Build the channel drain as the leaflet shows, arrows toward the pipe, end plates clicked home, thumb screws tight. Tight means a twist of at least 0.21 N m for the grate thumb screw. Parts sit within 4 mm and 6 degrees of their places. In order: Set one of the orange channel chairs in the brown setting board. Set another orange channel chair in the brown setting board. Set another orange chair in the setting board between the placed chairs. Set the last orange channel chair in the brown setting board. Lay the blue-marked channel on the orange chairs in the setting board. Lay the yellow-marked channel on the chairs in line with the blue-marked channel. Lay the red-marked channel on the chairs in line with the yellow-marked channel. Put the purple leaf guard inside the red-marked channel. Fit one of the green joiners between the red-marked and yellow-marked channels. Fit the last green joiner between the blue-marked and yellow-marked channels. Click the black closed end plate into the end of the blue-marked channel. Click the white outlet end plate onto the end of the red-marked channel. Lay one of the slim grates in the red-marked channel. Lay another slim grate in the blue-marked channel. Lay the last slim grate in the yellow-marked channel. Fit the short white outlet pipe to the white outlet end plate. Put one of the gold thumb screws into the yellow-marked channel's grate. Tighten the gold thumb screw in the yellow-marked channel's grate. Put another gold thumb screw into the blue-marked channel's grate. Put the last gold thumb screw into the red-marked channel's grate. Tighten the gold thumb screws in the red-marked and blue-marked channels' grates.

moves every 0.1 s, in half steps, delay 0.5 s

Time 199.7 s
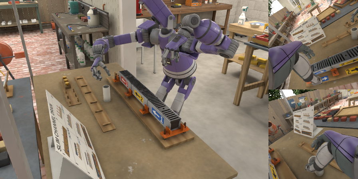C529 R445649559566555449438501421057t515511625i524583625m506583625r490541566e446634675 L546607516500600499580500560071t515496625i524410625m506410626r490460566e627597544

hold
hold
R500500500
hold
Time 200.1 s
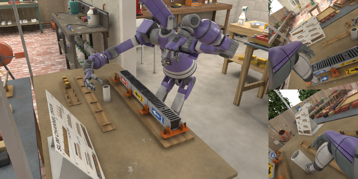C529 R438667561578536449445500417057t515511625i524583625m506583625r490541566e453648669 L545606516500600500580500560071t515496625i524410625m506410626r490460566e627597544

R512502493
R527508482
R538510473
R540512471
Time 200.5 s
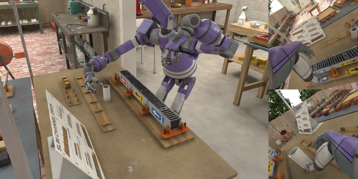C529 R439669560578536449445500416057t515511625i524583625m506583625r490541566e453649668 L546606516500600500580500560071t515496625i524410625m506410626r490460566e627597544

R539510475
R529508480
R519506487
R511504491
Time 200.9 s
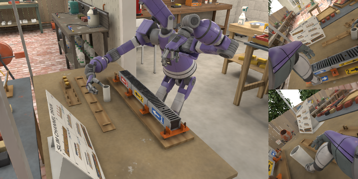C529 R443671557578536449445500416057t515511625i524583625m506583625r490541566e454650667 L546606516500600500580500560071t515496625i524410625m506410626r490460566e627597544

R508502494
hold
hold
Rm500499500
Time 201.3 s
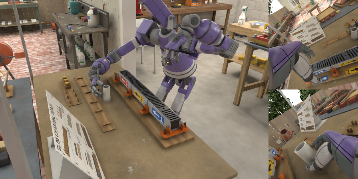C529 R450673552578536449445500416057t515511625i524583625m506583625r490541566e456652665 L546606516500600500580500560071t515496625i524410625m506410626r490460566e627597544

Rt500505500i500495500m500495500
hold
Rt500505500i500495500m500495500
Rt500504500i500495500m500495500
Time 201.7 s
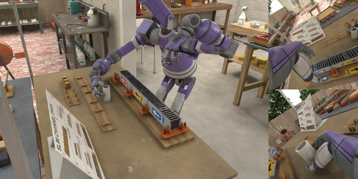C529 R451673552578536449445500416057t515511625i524583625m506583625r490541566e456652665 L546606516500600500580500560071t515496625i524410625m506410626r490460566e627597544

Rt500504500i500495500m500495500
Rt500504500i500494500m500495500
Rt500504500i500498500m500495500
Rt500499500i499500500m500495500
Rt500504499i499497499m500499499
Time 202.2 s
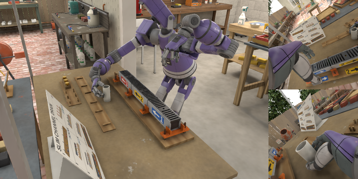C529 R451673552578536449445500416045t515516625i524577626m506577625r490541566e456652665 L546606516500600500580500560071t515496625i524410625m506410626r490460566e627597544

Rt500510498i499495499m500497498r500500498
Rt501515497i500493499m500496498r500500497
Rm500495499
R498486502i500492499m500494499r500500497
R494466502502498502500r500500497
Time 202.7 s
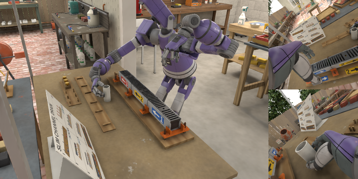C529 R451673552578536449445500416041t515517625i523573625m506572626r490541566e456652665 L546606516500600500580500560071t515496625i524410625m506410626r490460566e627597544

R485442511505484510500e475454490
R474422526509464519500t501513498m499494498r500500497e470428470
R471418542512446529500
R482430557512434537500
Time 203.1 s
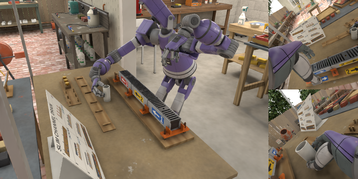C529 R451672552578536449445500416038t515519624i524573626m507572625r490541563e455652665 L546606516500600500580500560071t515496625i524410625m506410626r490460566e627597544

R492440567509428542500r500501497
R502454570505428544500
R509462574497426546500
R513470577491424545500t502514498r500501499
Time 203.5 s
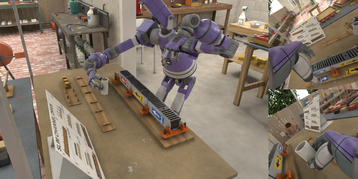C529 R447658558582549470466499406038t515519624i524572626m506572625r490541559e450639660 L545606516500600500580500560071t515496625i524410625m506410626r490460566e627597544

R517478577487426541500e491472517
R521484579482426539500e486480537
R523488581476428536500
R525492583470426532500
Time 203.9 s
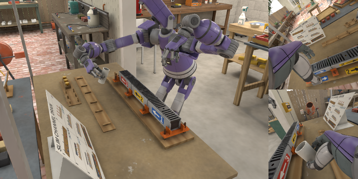C529 R446648574566575512519499402038t515519624i524572626m506572625r490542557e449624651 L546606516500600500580500560071t515496625i524410625m506410626r490460566e627597544

R527498582466426526500
R529504582463426522500
R531508584459426517500e496516586
R533512584459426511500e499514586
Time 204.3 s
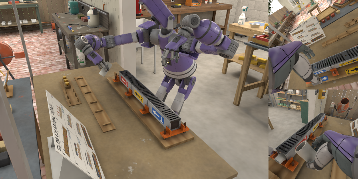C529 R448645592529592526567500426038t515519624i524572626m506572625r490543556e446620658 L546606516500600500580500560071t515496625i524410625m506410626r490460566e627597544

R535520580458428505500e505518584
R539528576456426499500e511522585
R542534561462432494500
R543542549465440490500
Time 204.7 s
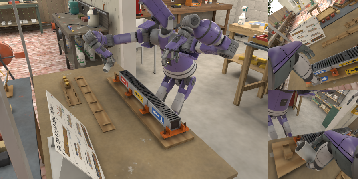C529 R453645609502600507596500471038t516519624i524572626m506572625r490543556e444623674 L546606516500600500580500560071t515496625i524410625m506410626r490460566e627597544

R536542528477458489500
R525534512488476493500
R514520501496490498500
hold
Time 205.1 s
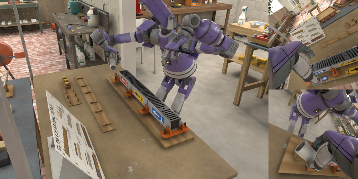C529 R461650624505597477597501524038t516519624i524572626m506572625r490543556e446627692 L546606516500600500580500560071t515496625i524410625m506410626r490460566e627597544

R502502500
R500500500500500498500
hold
R500500500500500500500
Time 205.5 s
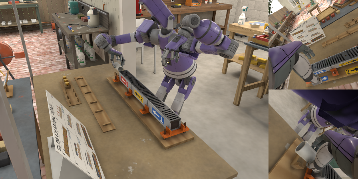C529 R467657627515593468590500543038t516519624i524572626m506572625r490543556e448630697 L546606516500600500580500560071t515496625i524410625m506410626r490460566e627597544

R500508500502500502500
R502522498504500504500
R502528498504500504500
R502526498
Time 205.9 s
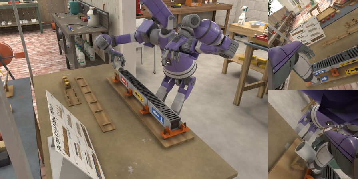C529 R467657627516593468590499544038t516519624i524572626m506572625r490543556e448630697 L546606516500600500580500560071t515496625i524410625m506410626r490460566e627597544

R500520500
R500512500i498492498m500495499
R502506496
R505506488
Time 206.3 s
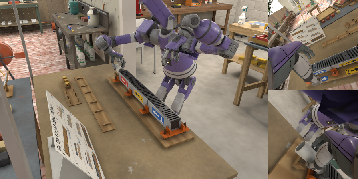C529 R467661627514594470590500544038t516519624i524572626m506572625r490543556e448632696 L546606516500600500580500560071t515496625i524410625m506410626r490460566e627597544

R507504482
R509504479
R509504479
R511504479
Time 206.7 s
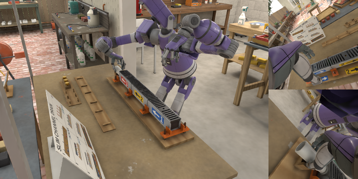C529 R467664626514594470590500544038t516519624i523572625m506572625r490543556e448633696 L546606516500600500580500560071t515496625i524410625m506410626r490460566e627597544

R507504484 L500500500
hold
hold
Rt500513498i500493499
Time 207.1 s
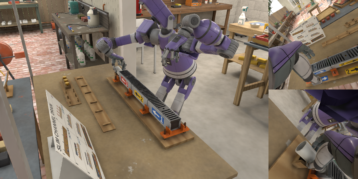C529 R469664623514594470590500544038t516519624i523572625m506571625r490543556e448634692 L546606516500600500580500560071t515496625i524410625m506410626r490460566e627597544

R500502498t500506499i500497499m500498499
Rt500499500i500501500m500501500
R500500498
R502494498t500499500i500502500m500502500
R502476500t500498500i500503500m500502500e496484498
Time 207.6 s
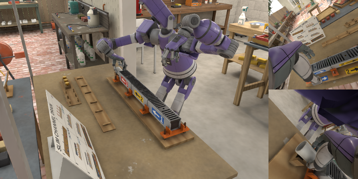C529 R470664621514594470590500544038t516519624i523572625m506571625r490543556e448635690 L546606516500600500580500560071t515496625i524410625m506410626r490460566e627597544

R498456502500504500500t500497500i500504500m500504500
R486450505502520500500t500493500i500508500m500509500r500498505
R471456510506538502500t500495500r500498506
R445470520508560501500r500498507
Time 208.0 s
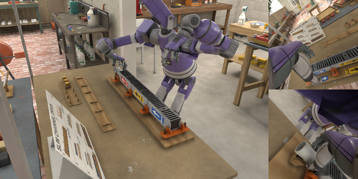C529 R470664621514594470590500544041t516517625i523573625m506573625r490543556e448635690 L546606516500600500580500560071t515496625i524410625m506410626r490460566e627597544

R422482529510576501500r500500505
R404492536512586499500t499500500r500500504
R394498539512586497500i501501501
R388502539510582497500
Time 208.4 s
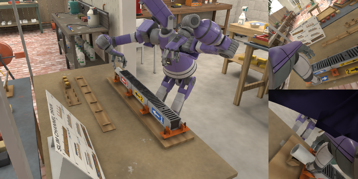C529 R467654622509595470595500530054t516511625i523581625m506581625r490541560e447629693 L546606516500600500580500560071t515496625i524410625m506410626r490460566e627597544

R386504539510574497500
R400504534508554497500
R416504527504538498500e500490504
R453502515502518500500
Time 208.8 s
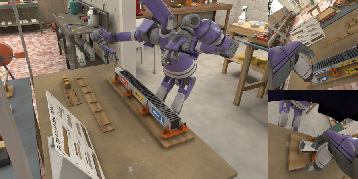C529 R447652629494597478596499470057t515511625i523583625m506583625r490540566e450623708 L546606516500600500580500560071t515496625i524410625m506410626r490460566e627597544

hold
R500500500500500502500
hold
R502500500500500500500 B501501500
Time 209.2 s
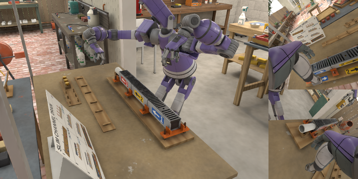C529 R425653637489599487574500433057t515511625i524583626m506583625r490540566e452620713 L546606516500600500580500560071t515496625i524410625m506410626r490460566e627597544

B507504500
B519511500
B533518500
B543524500
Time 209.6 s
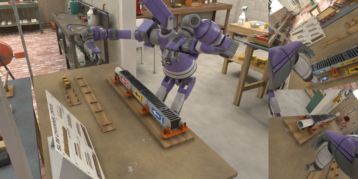C529 R423653637488599488572500431057t515511625i524583626m506583625r490540566e452620713 L546606516500600500580500560071t515496625i524410625m506410626r490460566e627597544

B549528500
B550528500
R500500500 B546526500
B537521500
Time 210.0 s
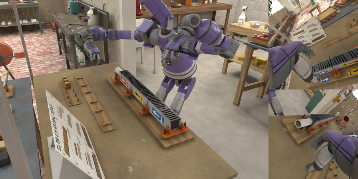C529 R421652630488599488572500431057t515511625i524583626m506583625r490540566e450619705 L544606509500600500580500560071t515496625i524410625m506410626r490460566e625597536

B525514500
B511506500
hold
hold
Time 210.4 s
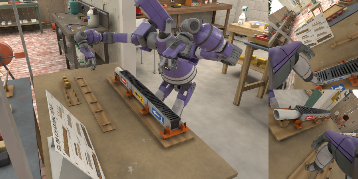C529 R415653605488599488572500431057t515511625i524583626m506583625r490540566e444620681 L538607484500600500580500560071t515496625i524410625m506410626r490460566e620597512

hold
hold
hold
hold
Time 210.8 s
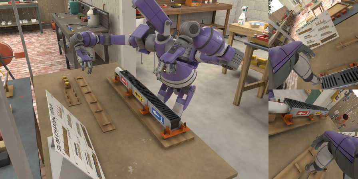C529 R413653598488599488572500431057t515511625i524583626m506583625r490540566e442620673 L536607476500600500580500560071t515496625i524410625m506410626r490460566e618597504

hold
R480502507500506500500t500504500i500496500m500496500
R455504515502516498500t500510500i500490500m500490500
R426504527504536496500t500502500i500499500m500499500
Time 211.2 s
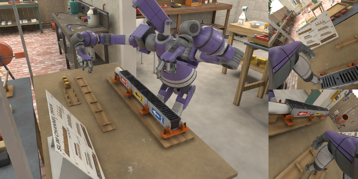C529 R413653598488599488572500431057t515511625i524583626m506583625r490540566e442620674 L536606477500600500580500560071t515496625i524410625m506410626r490460566e618597505

R402504534504554494500t501508499i499497499m500497499r500500499
R388504539503570492500t500502500i500495500m500496500r500500501
R388506539505578492500t500504500i500494500m500495500r500500501
R392506539503582492500t500499500i500499500m500501500
R402508534501582490500t500506499i500498499m500498499r500500499
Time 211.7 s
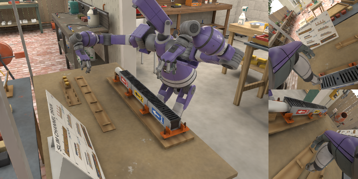C529 R407653600489599490566500425045t515516625i524577626m506576625r490540566e442620673 L536606477500600500580500560071t515496625i524410625m506410626r490460566e618597505

R414512530499576490500t500501500i500499500m500498500r500500499
R431520524499566492500t500503500i500497500m500498500
R457524515500546496500t500507499i499495500m500496500r500500498
R478524507500528500500t500499500i500501500m500500501r500500501e503498510
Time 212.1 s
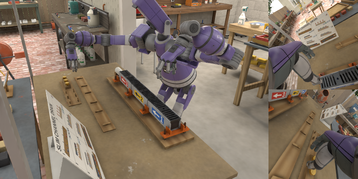C529 R384654609492600498520500402038t515520624i524573626m506573625r490540567e440620669 L536606477500600500580500560071t515496625i524410625m506410626r490460566e618597505

R494516502500512502500i500502500r500500501
Rm500502500
R500502500
R500500498500500500500
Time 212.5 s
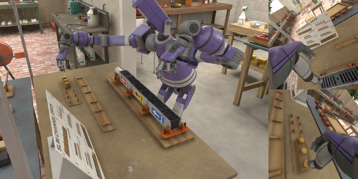C529 R367658615500600500468500405034t515522624i524571625m506572625r490540566e439621666 L536606477500600500580500560071t515496625i524410625m506410626r490460566e618597505

R500502498
R500518500
R500536500
R500546500
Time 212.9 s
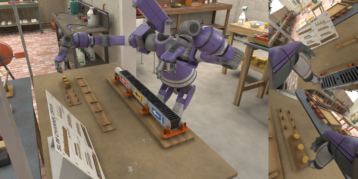C529 R366661616500600500461500408036t515521624i524572625m506572625r490540566e439621667 L536606477500600500580500560071t515496625i524410625m506410626r490460566e618597505

R500546500
R500538500500502500500
R500528500
R500518500
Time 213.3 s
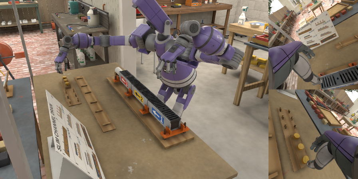C529 R366664615500600500461500408036t515521624i524572625m506573625r490540566e440622667 L536606477500600500580500560071t515496625i524410625m506410626r490460566e618597505

R500512500
hold
R500502500
hold
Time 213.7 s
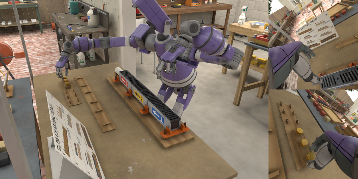C529 R366673615500600500460500408036t515521624i524572625m506573625r490540566e440625667 L536606477500600500580500560071t515496625i524410625m506410626r490460566e618597505

hold
hold
hold
R500500502
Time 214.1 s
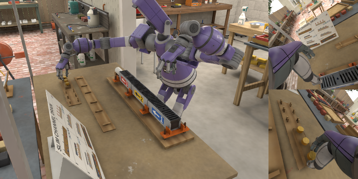C529 R366674615500600500460500408036t515521624i524572625m506573625r490540566e440625667 L536606477500600500580500560071t515496625i524410625m506410626r490460566e618597505

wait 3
Rt500505500i500495500m500496500
hold
Rt500505500i500495500m500495500
Rt500504500i500495500m500495500
Rt500504500i500495500m500496500
Rt500504500i500495500m500495500
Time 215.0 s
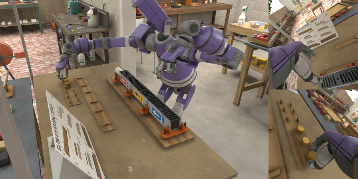C529 R366674616500600500460500408035t515522624i524571625m506572625r490540566e440625667 L536606477500600500580500560071t515496625i524410625m506410626r490460566e618597505

Rt500499500i500500499m500495500
Rt500501500i500498500m500499500
Rt501508498i499496499m500498499r500500499
Rt501516496i499492498m500496498r500500497
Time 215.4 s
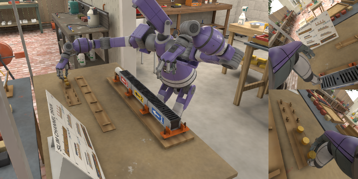C529 R366674616500600500460500408023t515527624i524565626m506566625r490540566e440625667 L536606477500600500580500560071t515496625i524410625m506410626r490460566e618597505

R500488500t501514496i499493498
R500466500i499493498r500500497
R512438493500494500500t502513497m499495498r500500497
R533414482500486500500i499492498r500500497
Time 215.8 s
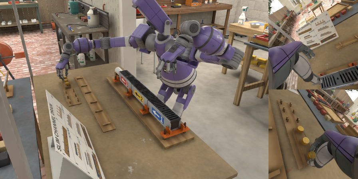C529 R366674616500600500460500408022t515527625i524564626m506564625r490540566e440625667 L536606477500600500580500560071t515496625i524410625m506410626r490460566e618597505

R558410468500478500500t502515496m500494497r500500497
R581428455500472498500t502517495i499490497m500493497r500500497
R597448444500470498500i498490497
R604460439500470500500t502517495r500501498
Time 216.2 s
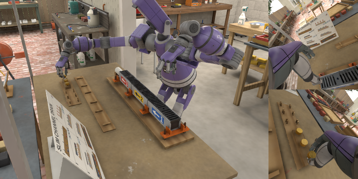C529 R367668615500600500461500408020t515528624i524564626m506564625r490540562e440623668 L536606477500600500580500560071t515496625i524410625m506410626r490460566e618597505

R606468439498472498500r500501498e507484518
R610472437498472498500
R612478437500472498500
R610482437500472498500r500501499
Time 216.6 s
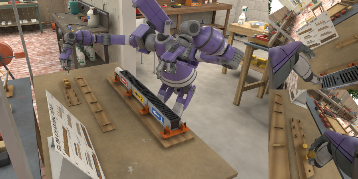C529 R383651606500600500480500402019t515529624i524563626m506563625r490540558e442619673 L536606477500600500580500560071t515496625i524410625m506410626r490460566e618597505

R608484435498472498500
R610486435500470498500
R610488437500472498500
R610488437500472498500
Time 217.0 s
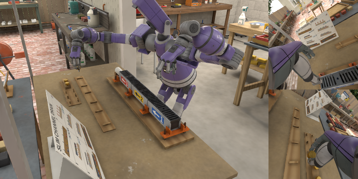C529 R406645593499600501500501400019t515529624i524564626m506563625r490541557e443617676 L536606477500600500580500560071t515496625i524410625m506410626r490460566e618597505

R608492437500472498500e480514443
R612492435498472498500e479510429
R608494437498474498500e481510425
R612496437500472498500
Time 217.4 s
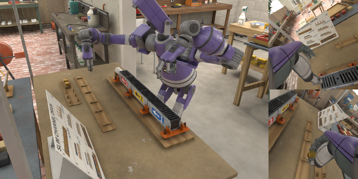C529 R430642580499600500521501402019t515529624i524564626m506563625r490542556e440619669 L536606477500600500580500560071t515496625i524410625m506410626r490460566e618597505

R612498437500472500500
R610500437500472500500
R608500437500472498500
R608502437498472498500
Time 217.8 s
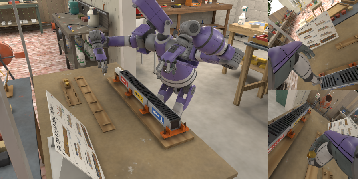C529 R454641566500600500541500409019t515529624i524564626m506563625r490542556e436622654 L536607477500600500580500560071t515496625i524410625m506410626r490460566e618597505

R608504437498472500500e521500390
R608506439500470500500e531498390
R603512443500470500500e539502395
R593516448498470500500e542506409
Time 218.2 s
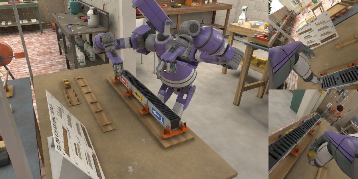C529 R478640553500600501559501419019t515529624i524564626m506563625r490542556e435624630 L536606477500600500580500560071t515496625i524410625m506410626r490460566e618597505

R570518459498476498500
R539520477498484498500
R514518493
R502508500500498500500
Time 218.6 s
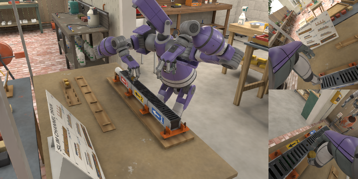C529 R502642540499600501575501434019t515529624i524564626m506563625r490542556e442624607 L536606477500600500580500560071t515496625i524410625m506410626r490460566e618597505

R500502500
hold
Ri498489496m500494498r499501500
R498500500
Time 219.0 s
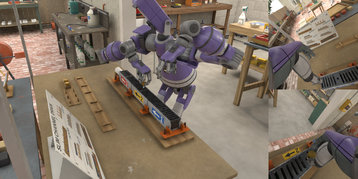C529 R512646534500600500583500445019t515529624i524564626m506563625r490542556e447627597 L536606477500600500580500560071t515496625i524410625m506410626r490460566e618597505

R496506498498500500500
R496510498
R498510500
R500508500
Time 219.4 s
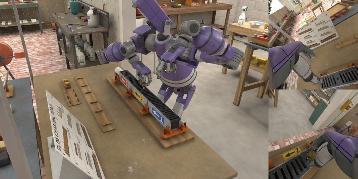C529 R512646534500600500583500445019t515529624i524564626m506563625r490543556e447627597 L536606477500600500580500560071t515496625i524410625m506410626r490460566e618597505

R500508500
R500506500
R500504500
hold
